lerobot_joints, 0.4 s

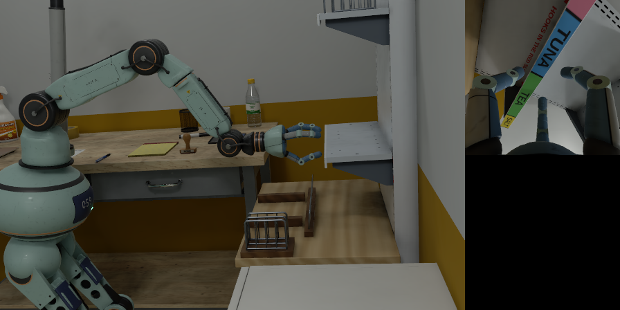R joints 0 55 84 1 -56 0, 795 -3 979, 100 -1 -2, 2 0 100, 67, tips 0 -42 147, 36 21 146, -36 21 146. Torso joints 275. Base. Camera 829 -1642 1337, -17 96 -23, 98 15 -9
{"j1.pos": 0.0, "j2.pos": 55.4, "j3.pos": 84.1, "j4.pos": 0.8, "j5.pos": -56.4, "j6.pos": -0.4, "grip.pos": 47, "thumb_x.pos": 0.0, "thumb_y.pos": -41.8, "thumb_z.pos": 146.9, "index_x.pos": 35.9, "index_y.pos": 21.1, "index_z.pos": 146.4, "middle_x.pos": -36.1, "middle_y.pos": 20.9, "middle_z.pos": 146.3, "t1.pos": 275.0, "forward.pos": 0.0, "left.pos": 0.0, "turn_left.pos": 0.0}

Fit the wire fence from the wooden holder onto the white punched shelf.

{"j1.pos": 0.0, "j2.pos": 52.2, "j3.pos": 88.7, "j4.pos": 0.8, "j5.pos": -54.4, "j6.pos": -0.5, "grip.pos": 48, "thumb_x.pos": 0.0, "thumb_y.pos": -42.4, "thumb_z.pos": 146.5, "index_x.pos": 36.1, "index_y.pos": 21.1, "index_z.pos": 146.3, "middle_x.pos": -35.9, "middle_y.pos": 21.1, "middle_z.pos": 146.4, "t1.pos": 275.0, "forward.pos": -0.1, "left.pos": 0.0, "turn_left.pos": 0.0}
